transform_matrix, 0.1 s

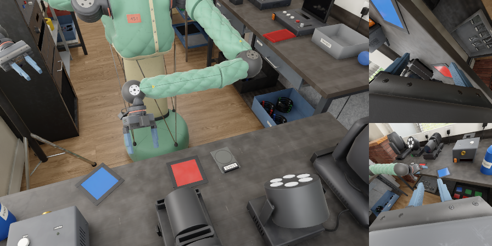R 533 -464 287, 76 53 -38, 54 -83 -10, 34. L 793 -154 60, 73 -5 -68, -31 86 -40, 100. Camera 1395 -175 788, -67 20 -72, 30 95 -2
right matrix: 0.365 0.542 0.757 0.533 0.130 -0.835 0.535 -0.464 0.922 -0.097 -0.375 0.287; gripper: 0.034
left matrix: -0.609 -0.314 0.728 0.793 -0.508 0.860 -0.054 -0.154 -0.609 -0.403 -0.683 0.060; gripper: 0.100

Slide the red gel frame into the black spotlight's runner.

right matrix: 0.365 0.542 0.757 0.533 0.131 -0.835 0.535 -0.464 0.922 -0.096 -0.375 0.287
left matrix: -0.702 -0.265 0.661 0.823 -0.379 0.925 -0.032 -0.123 -0.603 -0.273 -0.750 0.066
